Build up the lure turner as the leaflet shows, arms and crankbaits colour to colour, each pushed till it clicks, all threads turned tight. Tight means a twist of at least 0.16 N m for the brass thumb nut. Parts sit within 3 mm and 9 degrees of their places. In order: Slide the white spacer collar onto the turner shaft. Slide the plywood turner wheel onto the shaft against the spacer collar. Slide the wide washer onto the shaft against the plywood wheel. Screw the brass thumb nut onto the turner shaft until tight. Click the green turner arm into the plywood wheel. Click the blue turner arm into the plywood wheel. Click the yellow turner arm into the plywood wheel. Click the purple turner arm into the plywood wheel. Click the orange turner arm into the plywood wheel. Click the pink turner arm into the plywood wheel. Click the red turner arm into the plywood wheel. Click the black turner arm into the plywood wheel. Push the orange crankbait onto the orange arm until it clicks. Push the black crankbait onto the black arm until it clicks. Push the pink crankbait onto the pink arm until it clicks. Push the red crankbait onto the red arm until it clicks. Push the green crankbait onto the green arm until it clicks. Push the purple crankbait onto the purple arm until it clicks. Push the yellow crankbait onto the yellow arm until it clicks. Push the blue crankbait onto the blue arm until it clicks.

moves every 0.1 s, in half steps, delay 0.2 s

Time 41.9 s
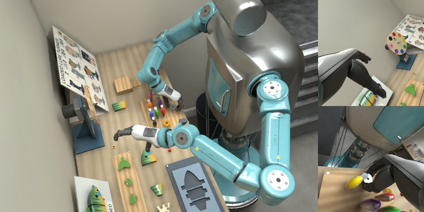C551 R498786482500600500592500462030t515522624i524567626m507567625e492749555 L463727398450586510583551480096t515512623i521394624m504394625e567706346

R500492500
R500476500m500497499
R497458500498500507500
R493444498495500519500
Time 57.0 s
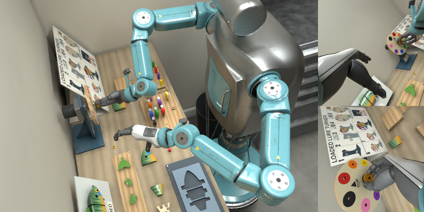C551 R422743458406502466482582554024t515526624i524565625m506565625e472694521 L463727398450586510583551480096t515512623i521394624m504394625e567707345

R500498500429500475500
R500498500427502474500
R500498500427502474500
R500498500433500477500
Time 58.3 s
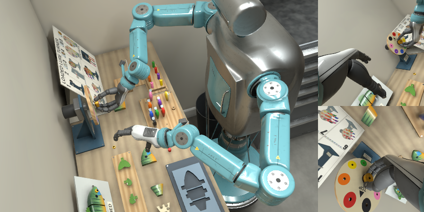C551 R422743458406501466508598481026t513525624i524565625m506566625e471703544 L463727398450586510583551480096t515512623i521394624m504394625e567707345

R502522496t501500500i500503500m500503500
R500526497t500501499i500504500m500504500
R496526508506500501500t501499499i500509500m500509500
R492526519510500502500t502500499i500509500m500509500
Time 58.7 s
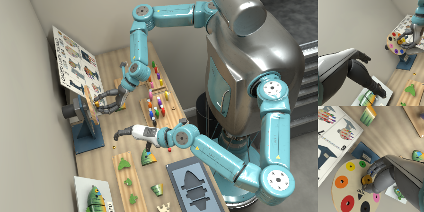C551 R422746457406501466508598481039t513515625i524568625m506569625e471705544 L463727398450586510583551480096t515512623i521394624m504394625e567707345

R490528523513500503500t503504499
R494528518513500503500t504508500
R499526506513500503500t503510500m501501500
R504524492513500503500t501510500
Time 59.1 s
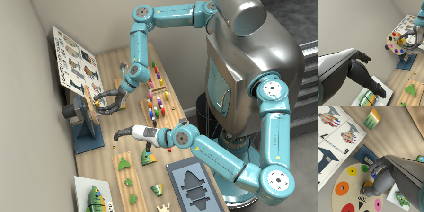C551 R421750461406501466505599488053t516510624i524577625m506577625e471706545 L463727398450586510583551480096t515512623i521394624m504394625e567707345

R508518481513498503500t499509499
R510512474513498503500t497507499
R512504467513498503500t493505500e498490456
R512494464514498504500t490502500
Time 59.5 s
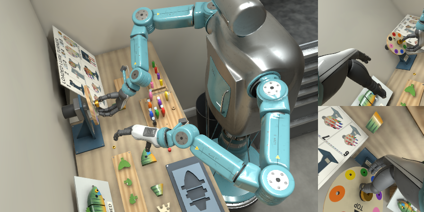C551 R421754459406502467503600495043t524519624i524577625m507578625e471707540 L463727398450586510583551480096t515512623i521394624m504394625e567707346

R509482470512498506500t488496501
R502476480512500506500t488489501
R497474497512500506500t492485501
R495476509514500504500t497485501
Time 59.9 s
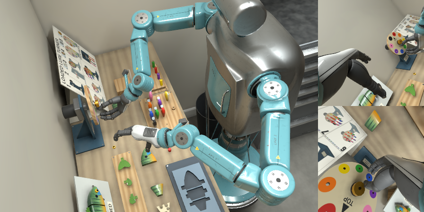C551 R423752454406502466500600503035t512527623i524577625m507578625e471705533 L463727397450586510583551480096t515512623i521394624m504394625e567706345

R492484522513500503500t501490501
R490488529511500504500t504493501
R490496532511500504500t506497501
R489502534511500504500t508501501
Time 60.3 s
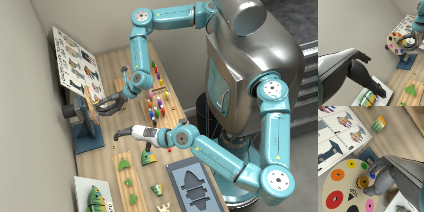C551 R422748457406502466497599512052t507511624i524577625m507578625e470701534 L463727397450586510583551480096t515512623i521394624m504394625e567706346

R490510532510500502500t508504500
R492518525511500501500t508507500
R496522511513500503500t505509500
R502522499511500504500t502509500
